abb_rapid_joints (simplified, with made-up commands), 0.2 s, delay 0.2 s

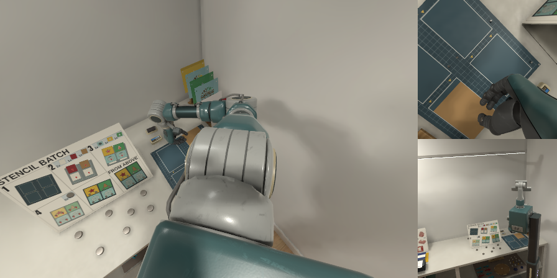R joints -9 56 -4 88 50 -85 -53, 295 -504 89, -46 -57 -68, 36 59 -73, 13, tips 15 33 125, 23 60 126, 6 61 125, -10 41 66, -22 39 59. Torso joints 877. Base. Head -77 57. Camera 68 -75 786, 13 -53 -84, -97 -23 0
MoveAbsJ [-9.0,56.2,-4.5,88.0,50.3,-85.0,-53.3], v10, fine, tool0;
g_MoveTo 12.7;
Set_thumb [15.0,32.8,124.6];
Set_index [23.4,60.5,125.9];
Set_middle [6.0,60.5,125.2];
Set_ring [-9.7,40.6,65.6];
Set_little [-21.5,39.4,59.2];
Set_torso [877.5];
Set_base [0.0,0.0,0.0];
Set_head [-76.6,56.7];

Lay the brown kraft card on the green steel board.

MoveAbsJ [-9.0,56.3,-4.4,87.8,50.4,-85.0,-53.4], v10, fine, tool0;
g_MoveTo 16.8;
Set_thumb [42.0,46.8,120.6];
Set_index [26.4,87.5,126.9];
Set_middle [7.0,72.5,129.2];
Set_ring [-9.7,39.6,72.6];
Set_little [-21.5,39.4,60.2];
Set_base [-0.1,0.0,0.0];
